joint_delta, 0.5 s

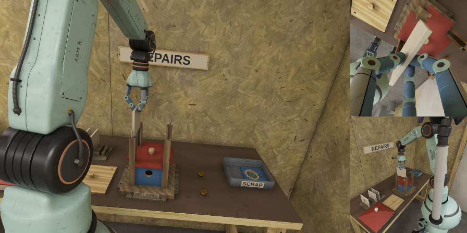R joints 12 9 106 3 62 76, 408 -82 331, -6 3 -100, 0 -100 -3, 4, tips 0 -14 146, 6 6 144, -6 6 144. Torso joints 280. Base. Camera -339 -224 610, 93 -1 -37, 3 -100 9

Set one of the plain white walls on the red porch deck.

R510514568526394469496t500516492i486489490m513490491
